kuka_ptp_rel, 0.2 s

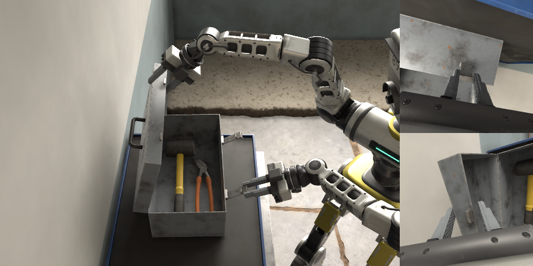R joints 153 2 122 73 33 47 73, 474 -578 341, 52 -48 -71, -52 48 -70, 46. L joints 99 -7 -101 98 -155 58 -88, 438 -241 114, 69 -63 -37, 67 74 0, 26. Torso joints 418. Camera 1063 228 1163, -47 -51 -72, -72 69 -1

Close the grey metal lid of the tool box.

R: PTP_REL {A1 1.63, A2 -5.62, A3 -3.06, A4 8.08, A5 4.62, A6 1.09, A7 -4.45}
R: GRIP(61.4)
L: PTP_REL {A1 0.04, A2 0.04, A3 0.03, A4 0.11, A5 0.00, A6 0.06, A7 0.03}
L: GRIP(21.7)
